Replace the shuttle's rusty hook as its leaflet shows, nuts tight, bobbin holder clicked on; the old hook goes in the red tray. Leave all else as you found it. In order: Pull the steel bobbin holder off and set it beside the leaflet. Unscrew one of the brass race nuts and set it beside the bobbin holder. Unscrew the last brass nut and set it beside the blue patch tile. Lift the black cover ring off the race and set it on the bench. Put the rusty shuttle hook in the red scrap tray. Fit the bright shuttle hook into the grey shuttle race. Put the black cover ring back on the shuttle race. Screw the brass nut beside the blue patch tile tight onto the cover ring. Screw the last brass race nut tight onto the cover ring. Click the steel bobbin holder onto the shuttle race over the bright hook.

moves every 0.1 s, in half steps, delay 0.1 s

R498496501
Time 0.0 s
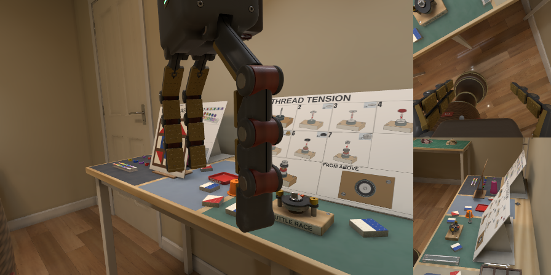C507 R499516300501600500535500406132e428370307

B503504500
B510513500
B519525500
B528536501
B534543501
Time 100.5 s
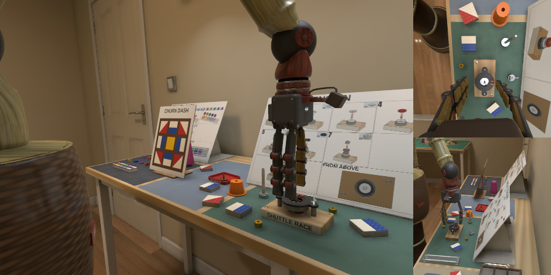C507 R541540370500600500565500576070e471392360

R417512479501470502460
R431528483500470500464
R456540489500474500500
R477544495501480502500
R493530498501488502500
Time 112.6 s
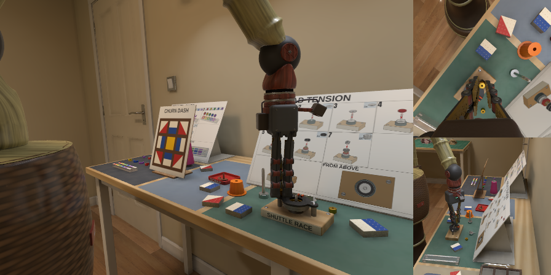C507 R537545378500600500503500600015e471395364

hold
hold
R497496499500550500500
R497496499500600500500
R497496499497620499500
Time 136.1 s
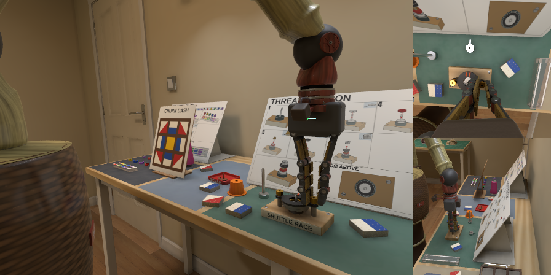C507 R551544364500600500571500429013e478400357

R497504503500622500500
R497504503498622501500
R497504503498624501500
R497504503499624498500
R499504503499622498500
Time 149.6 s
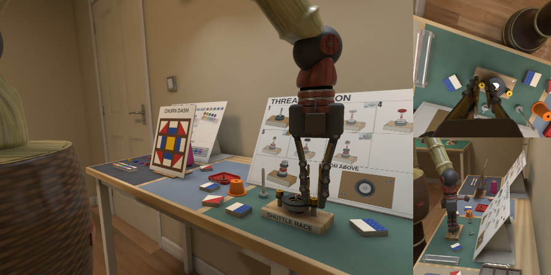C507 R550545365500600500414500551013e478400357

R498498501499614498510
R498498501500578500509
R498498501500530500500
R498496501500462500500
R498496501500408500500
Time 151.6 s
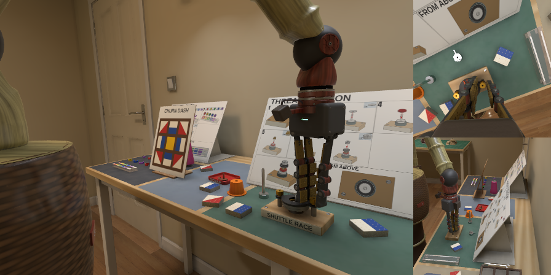C507 R551545365500600500551500414023e478400357

R498498501502378499500
R498498501502378499500
R497496499500386500478
R498494501500422500500
R498496501500472500500
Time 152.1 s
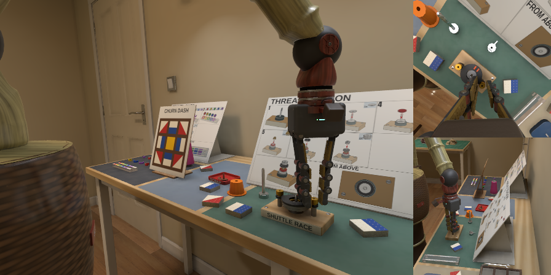C507 R550545365500600500600500503023e478400357

R498498501500538500500
R497498499500592500500
R497496499500616500500
R496496499498622501500
R496496501498622501500
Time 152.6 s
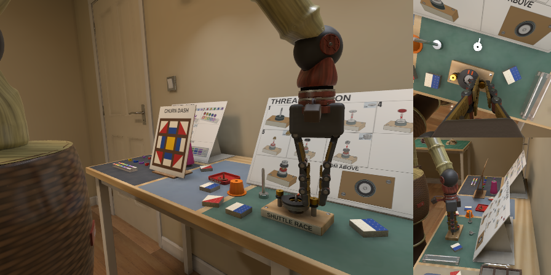C507 R551545365500600500585500447015e478400357

R496496501498622501500
R496496501499622498500
R496496501499622498500
R496496501500622500500
R497496503500622500500
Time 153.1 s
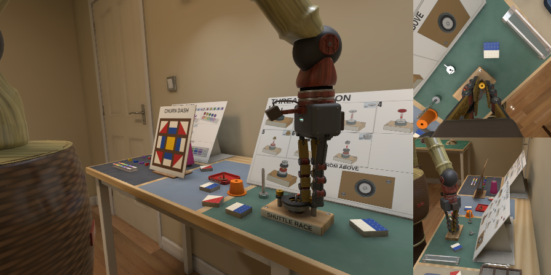C507 R551545364500600500490500401014e478400357

R497496503500622500500
R497496503500622500500
R499496503500622500500
R499496503498624501500
R499496503498624501500
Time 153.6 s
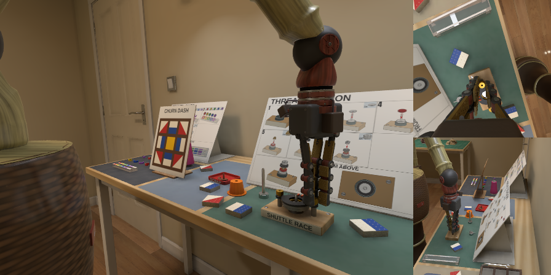C507 R550545365500600500406500465014e478400357

R499496503499622498500
R498496501499624498500
R498496501499624498500
R498496501500622500500
R498496501498616501510
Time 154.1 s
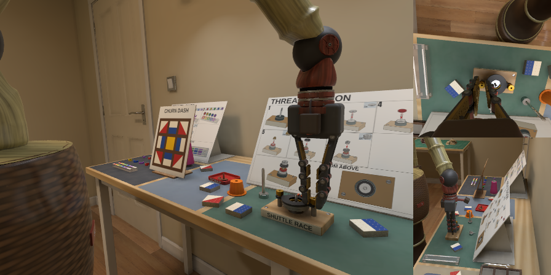C507 R550545365500600500427500568014e478400357

R498496501498580501508
R498496501497540499500
hold
hold
hold
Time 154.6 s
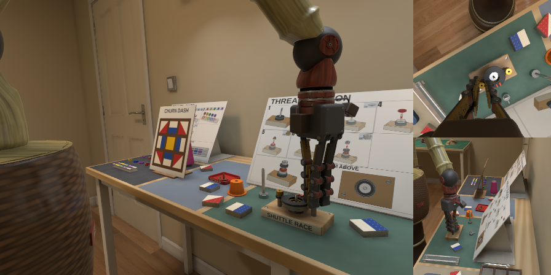C507 R550545365500600500468500595016e478400357

R498496501
hold
hold
R498484501
R499470503500494500512
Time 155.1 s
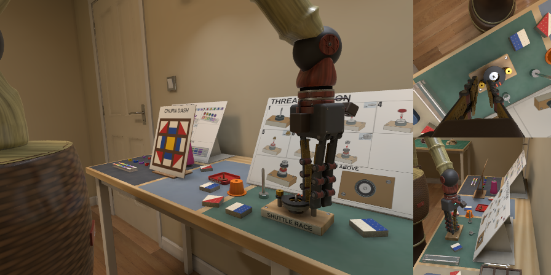C507 R550545365500600500468500595022e478400357

R501464510502466499500
R503472522502432499500
R510482535500412500500
R515488544500406500500
R516494547501406502500
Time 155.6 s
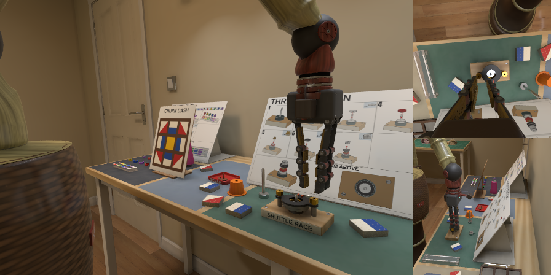C507 R552539370500600500426500567027e476397359

R517498549501404502500
R516502547502404499500
R515506544502404499500
R511512539502404499500
R511518532502406499500
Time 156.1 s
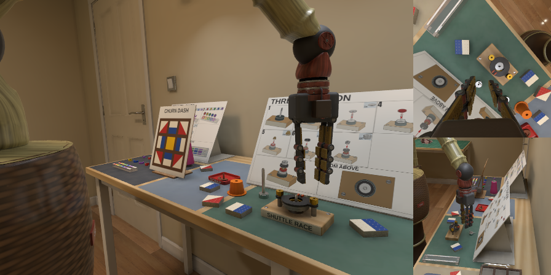C507 R557540383500600500401500486034e479401366

R507528521502410499500
R504530511502420499500
R499522504500452500500
R498508501500482500500
hold
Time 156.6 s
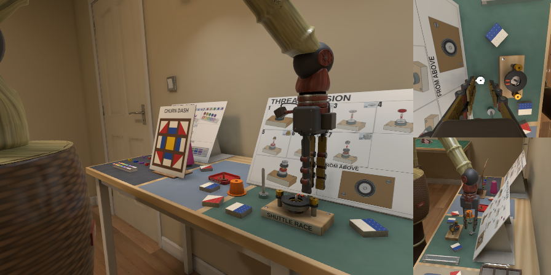C507 R559547387500600500429500429034e482407369

R497498499
hold
hold
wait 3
R497510497500500500488
R494522496
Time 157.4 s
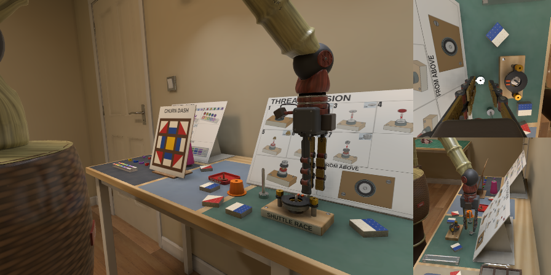C507 R559547387500600500429500429034e482407369

R494526496
R499520498
R497512499502500499470
R497504499
hold
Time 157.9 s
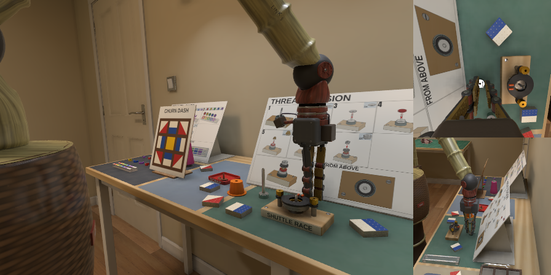C507 R558553387500600500429500429010e484410369

hold
hold
R497482499
R497468499
R500458500
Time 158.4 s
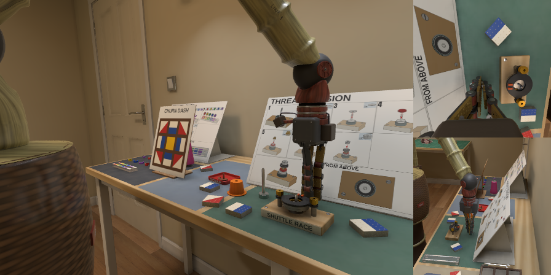C507 R558551387500600501429500429002e484410369

R497460499
R494452494
R487444487
R473442471
R455454454
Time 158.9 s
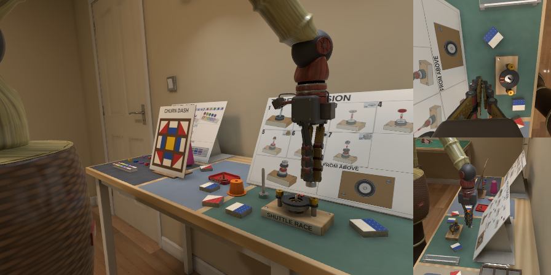C507 R557539385500600501430501429002e479402368

R442470439
R438486436498500501500
R451504449
R470516468
R487516485
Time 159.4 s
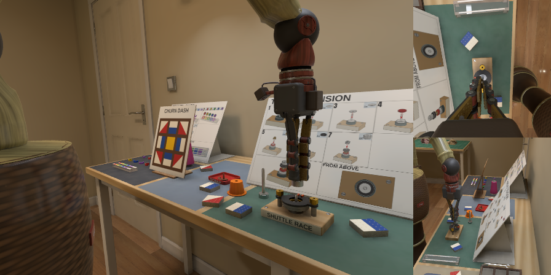C507 R543536371500600500429501429002e470392360

R494508496
hold
R496498499
hold
hold
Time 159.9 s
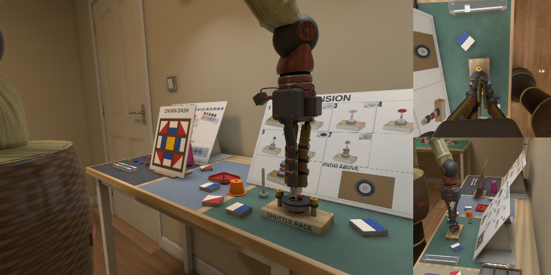C507 R542538370500600500429500429002e470393359

hold
hold
R498496501
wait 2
R500500500
R500502500
R500504500
R498502501
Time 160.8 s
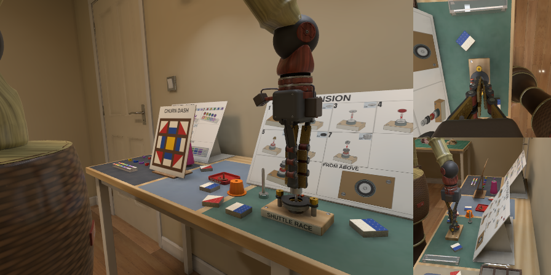C507 R543538370500600500429500429002e471393360

R497502499
R497502499
R497504499
R498504501
R498502501
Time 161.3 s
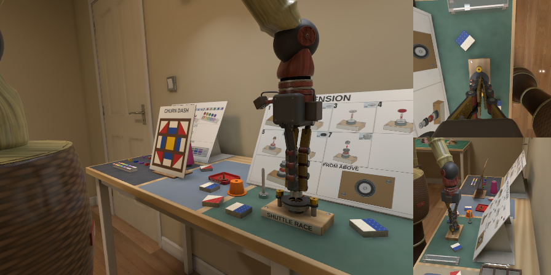C507 R543540370500600500429500429002e472394360

hold
hold
R497500499
R497506499
R497510499
R498512501
